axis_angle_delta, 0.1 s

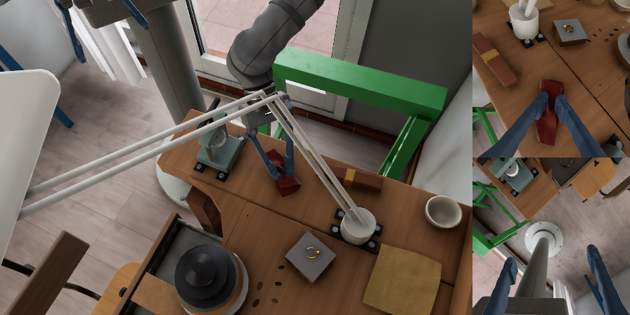R 327 -94 241, 0 0 -100, 20 -98 0, 124. L 629 134 20, 62 -3 -79, -1 -100 3, 13. Camera 952 -9 731, -48 8 -87, 36 93 -11

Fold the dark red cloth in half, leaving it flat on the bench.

right position: 0.0 0.0 0.0
left position: 0.0 0.3 -0.1; rotation: -0.45 0.85 0.29 0.1; gripper: 0.6
